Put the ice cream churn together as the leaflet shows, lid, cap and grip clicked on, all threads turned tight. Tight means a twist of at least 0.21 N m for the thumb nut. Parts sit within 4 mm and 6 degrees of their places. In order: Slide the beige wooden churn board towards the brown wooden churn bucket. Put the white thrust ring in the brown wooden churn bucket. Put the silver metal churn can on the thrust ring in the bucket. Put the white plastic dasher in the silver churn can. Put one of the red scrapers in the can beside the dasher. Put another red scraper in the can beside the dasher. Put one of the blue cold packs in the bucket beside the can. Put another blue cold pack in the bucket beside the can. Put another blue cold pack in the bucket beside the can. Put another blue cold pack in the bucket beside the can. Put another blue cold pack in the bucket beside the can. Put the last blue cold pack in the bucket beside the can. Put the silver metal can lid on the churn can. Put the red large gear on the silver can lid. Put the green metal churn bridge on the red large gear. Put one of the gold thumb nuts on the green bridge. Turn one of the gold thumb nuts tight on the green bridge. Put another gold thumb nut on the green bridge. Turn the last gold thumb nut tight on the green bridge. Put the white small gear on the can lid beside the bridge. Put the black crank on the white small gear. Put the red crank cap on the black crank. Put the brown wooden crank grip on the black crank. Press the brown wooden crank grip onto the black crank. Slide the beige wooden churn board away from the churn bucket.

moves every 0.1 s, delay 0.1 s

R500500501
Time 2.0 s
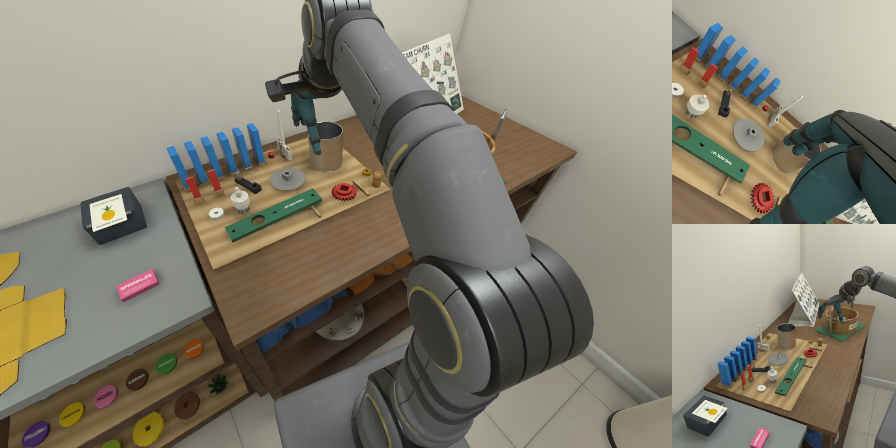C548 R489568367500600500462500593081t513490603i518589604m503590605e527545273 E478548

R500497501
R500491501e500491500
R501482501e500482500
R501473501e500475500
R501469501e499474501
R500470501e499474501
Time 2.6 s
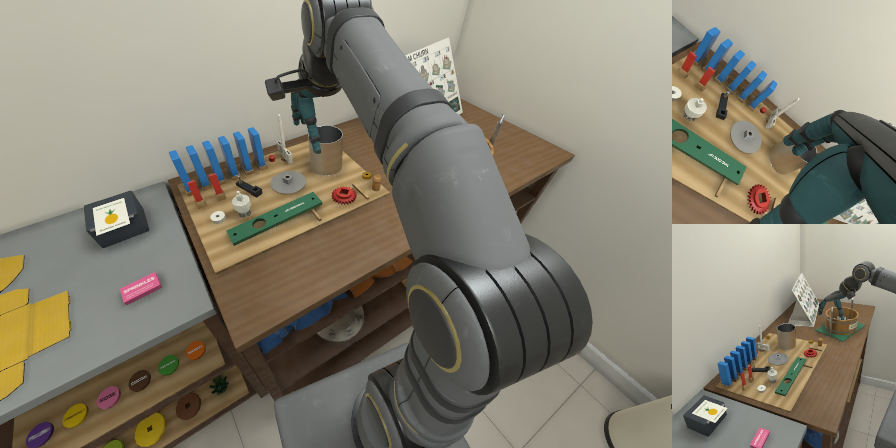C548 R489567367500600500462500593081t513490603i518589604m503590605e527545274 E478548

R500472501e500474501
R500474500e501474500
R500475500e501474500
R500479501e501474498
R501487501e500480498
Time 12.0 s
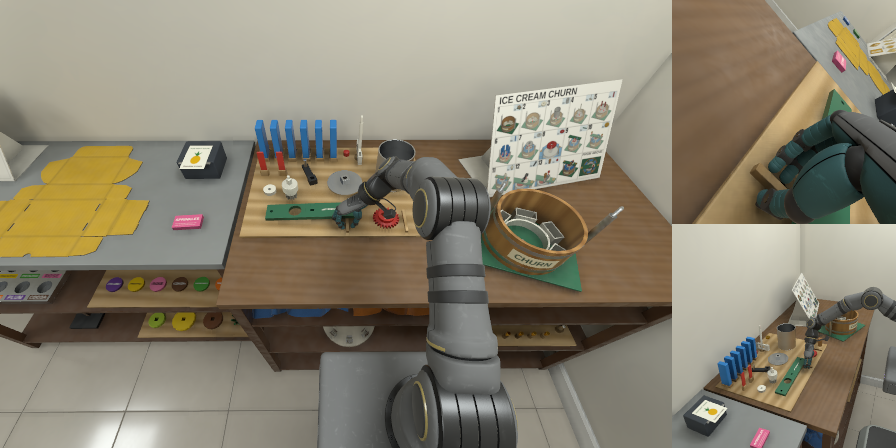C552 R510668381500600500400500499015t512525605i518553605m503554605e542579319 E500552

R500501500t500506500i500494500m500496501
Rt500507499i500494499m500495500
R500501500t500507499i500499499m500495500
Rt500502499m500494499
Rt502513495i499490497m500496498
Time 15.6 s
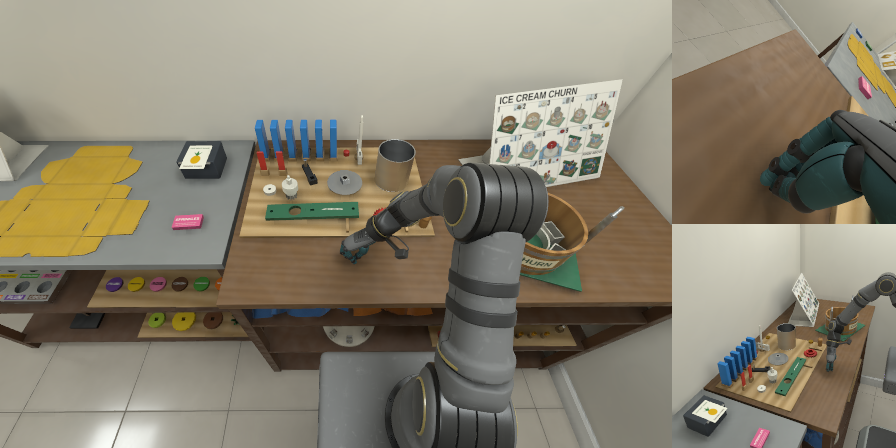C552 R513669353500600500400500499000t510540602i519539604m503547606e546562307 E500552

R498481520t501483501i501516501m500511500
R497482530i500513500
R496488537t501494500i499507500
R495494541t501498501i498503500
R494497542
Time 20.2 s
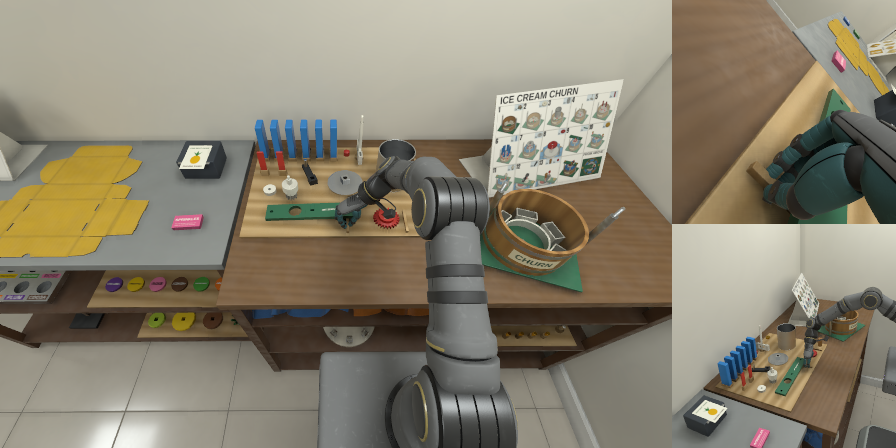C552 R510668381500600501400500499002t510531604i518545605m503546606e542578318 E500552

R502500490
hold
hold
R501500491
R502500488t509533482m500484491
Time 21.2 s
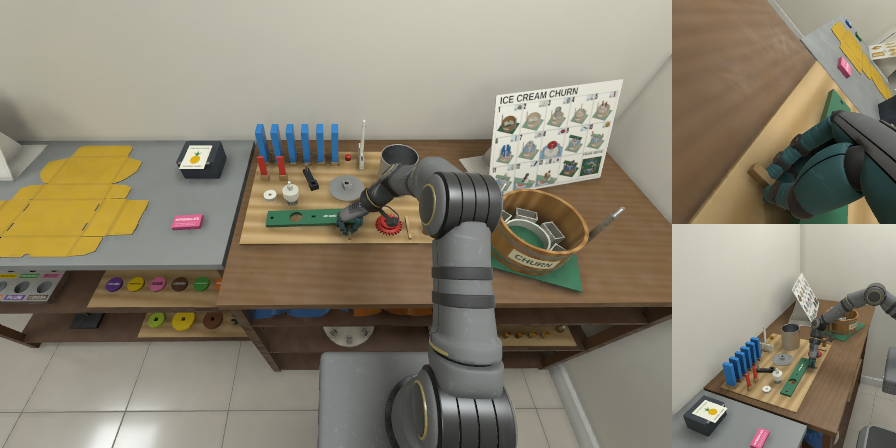C552 R511668374500600501400500499002t510531604i518545605m504546606e543574316 E500552

R503499478
R503499478499500500500
R503499478t511534481
R503499479
R503499479
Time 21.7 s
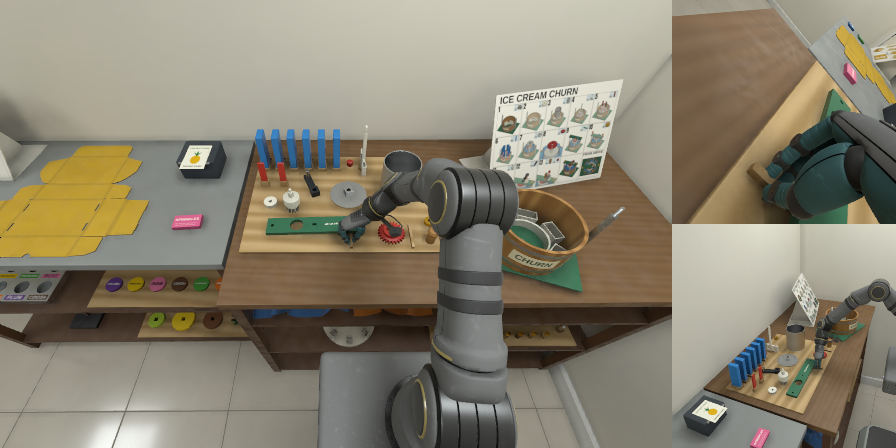C552 R512668367500600501400500499002t511531604i518545605m504545606e544569312 E500552

R503499478
R503499478
R503499478
R503499478
R503499478
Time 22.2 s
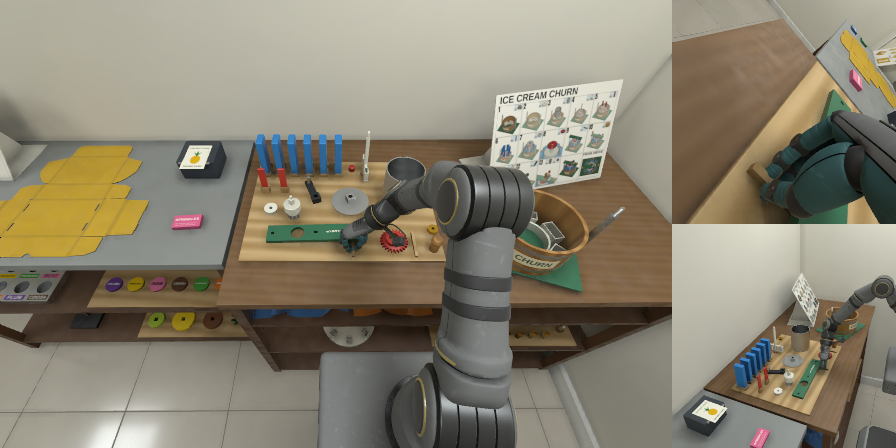C552 R513668360500600501400500499002t512531604i518545605m504545606e545565309 E500552

R503499479
R502499481
R502499484
hold
Ri498481490m501484490
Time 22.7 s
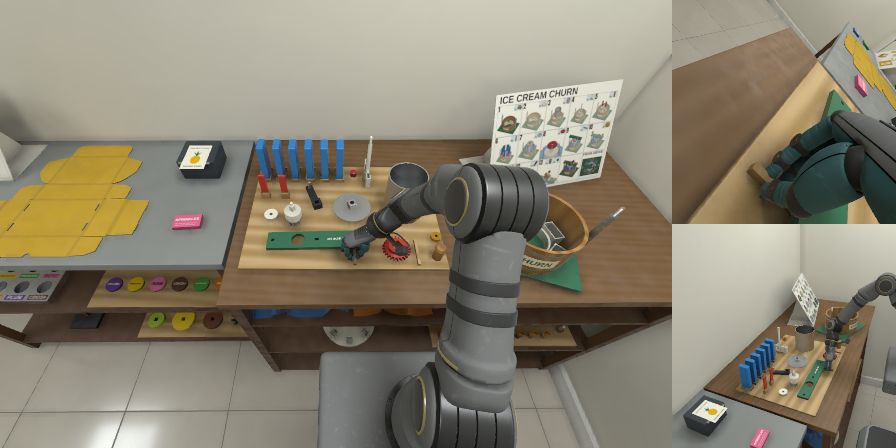C552 R514668354500600501400500499002t513531604i518545605m504545606e546562306 E500552

hold
hold
R501499499500500500500
hold
hold
hold
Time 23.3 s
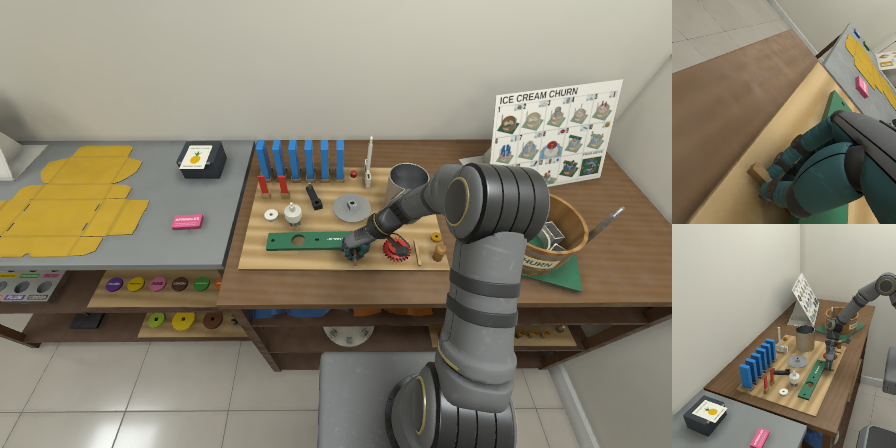C552 R514668354500600501400500499002t513531604i517545605m502545606e546562306 E500552

R501499500500500500500
hold
hold
R501499499
hold
R501499500500500500500
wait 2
Rt506533480
Rt504522491i499488495m502490495
Rt501504499i500498499m500498499
Rt500499500i500501500m500501500
Rt500499500i501501500m499501500
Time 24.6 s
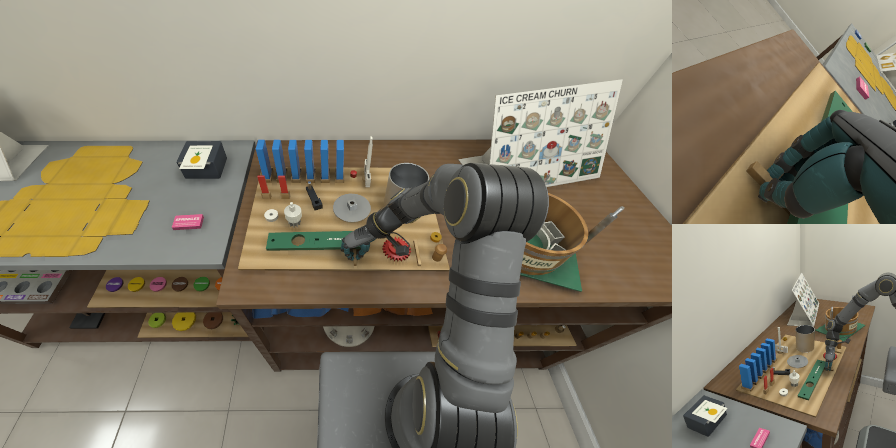C552 R514668355500600501400500498003t514530605i516546605m503546606e546562307 E500552

Rt501498500i500501500m500502500
Ri500502499m500502499
R500500500t500493499i500507499m500509499
Rt499489500i501514500m501513499
Rt499485500i501517501m501516500
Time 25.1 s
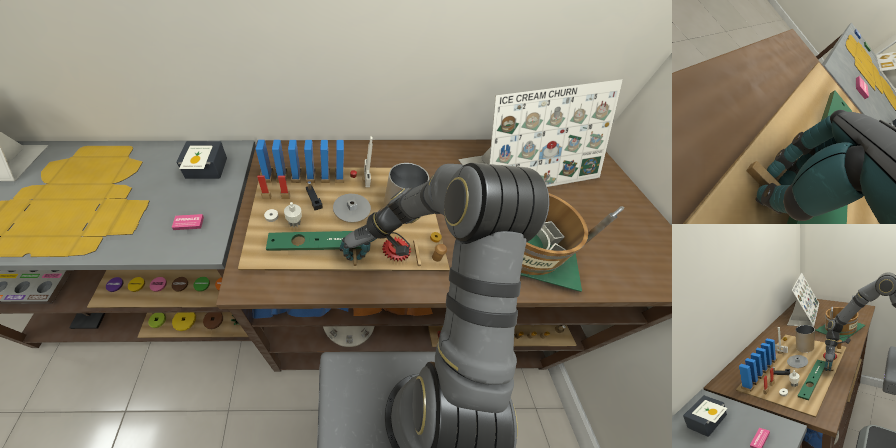C552 R514668355500600501400500498011t514527605i517550605m502550605e546562307 E500552

Rt499483500i500518501m501516500
Ri500512500m501513500
hold
hold
Rm500501500
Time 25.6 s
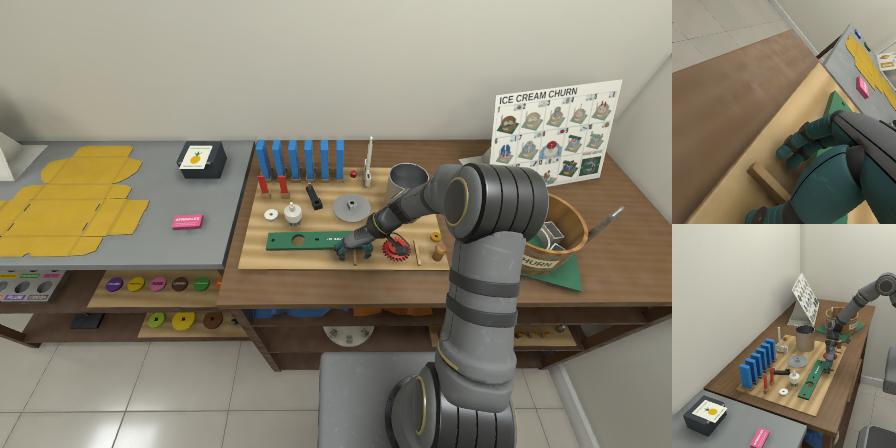C552 R514668355500600501400500498052t512507604i518572605m503572605e546562307 E500552

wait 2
R501496499
R501488496499501500500
R497477497499502500500
R487464504499506500500
R476456512499509500500
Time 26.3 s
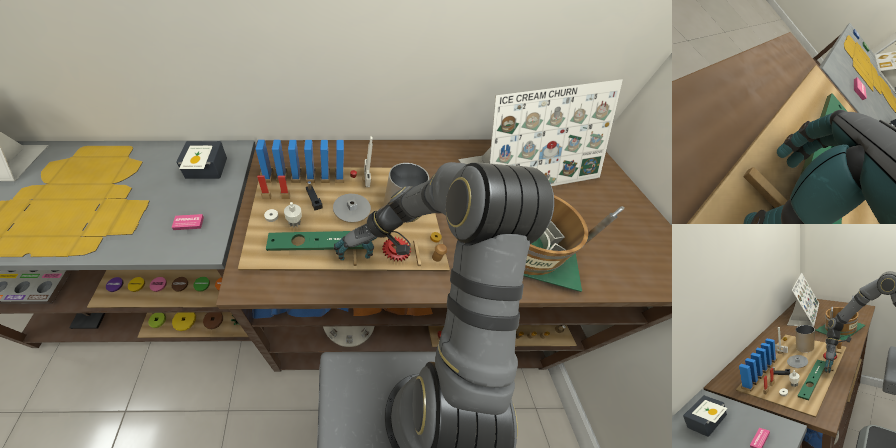C552 R514665354500600500400500499054t512506604i518572605m504573605e546560305 E500552

R467452520500513500500
R461453524500516500500
R456457528500518500500
R451465530500520501500
R447478532500522501500
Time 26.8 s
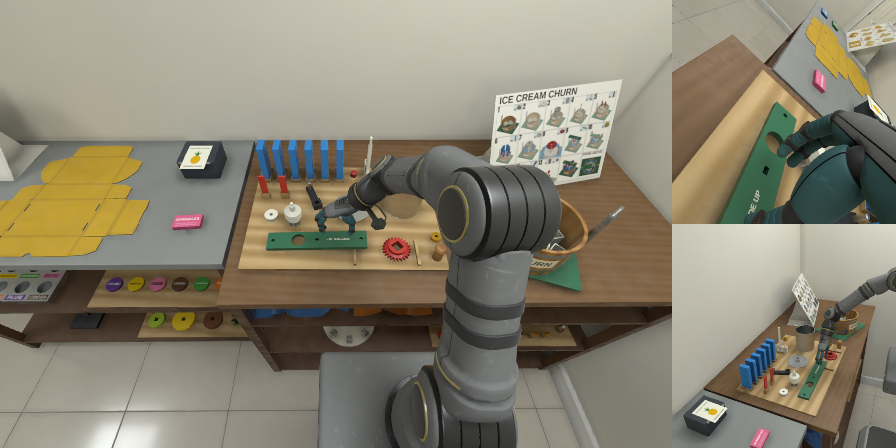C552 R502647361501600500401501516054t512506604i518572605m504573605e539554297 E500552

R444489533500523500500
R443496534500524500500
R442499535501524500500
R442500535501524500500
R443503535501524500500
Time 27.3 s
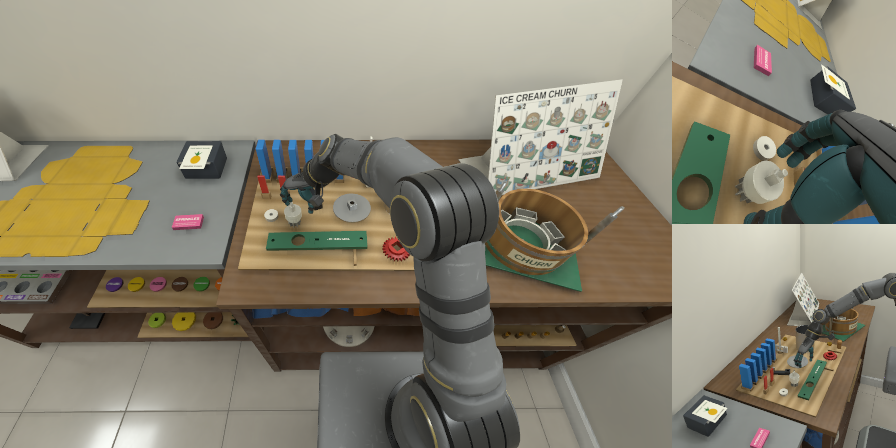C552 R476640376501600498414501550054t512506604i518572605m503573605e527559301 E500552

R445509534501523500500
R453521529501520500500
R469539518501513500500
R486550509
R497546503
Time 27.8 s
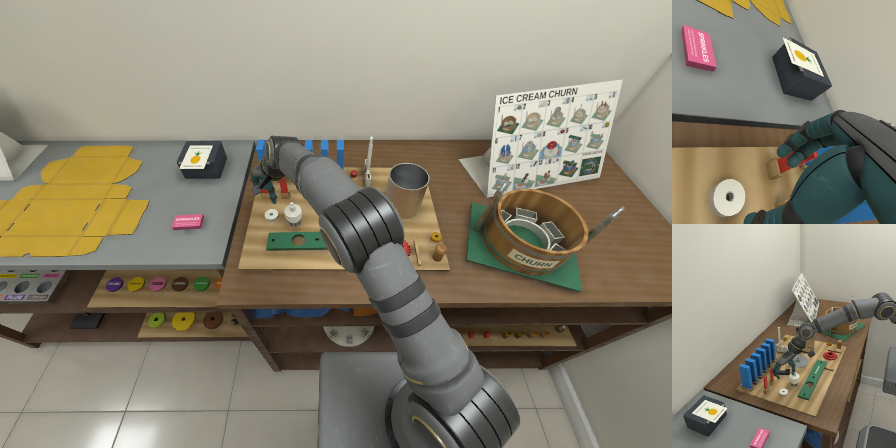C552 R453645389501600498433502574054t512506604i518572605m503573605e509575306 E500552

R501532501501501501500
hold
R502506500
R502501500
hold
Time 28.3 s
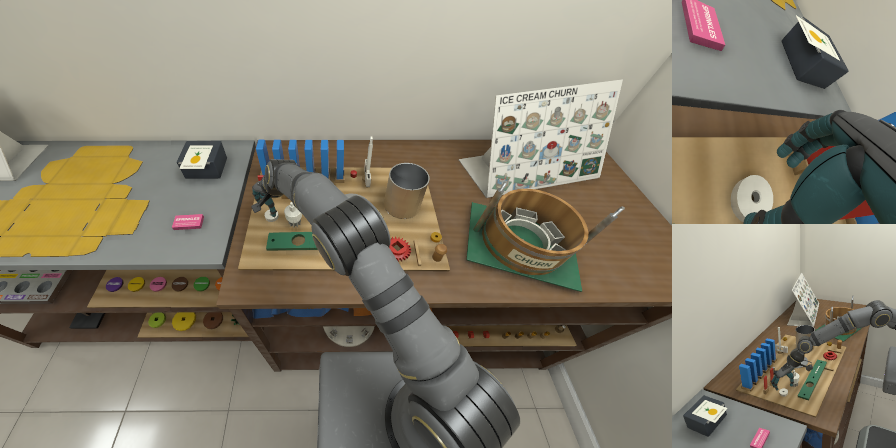C552 R452658390500600499435501576054t512506604i518572605m503573605e507581309 E500552

hold
R503506503501500500500
R504513505
R504518505
R503517503
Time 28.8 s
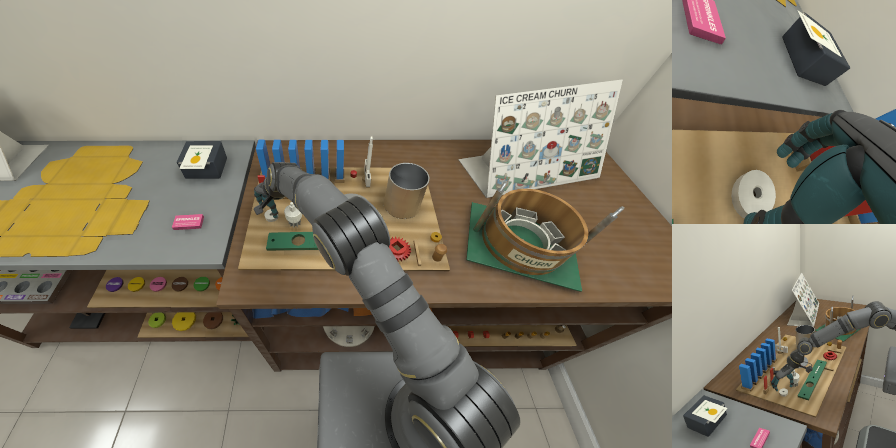C552 R453661391500600500435500576054t512506604i518572605m503573605e507582310 E500552

R502517501
R501515500
R501511500
hold
hold
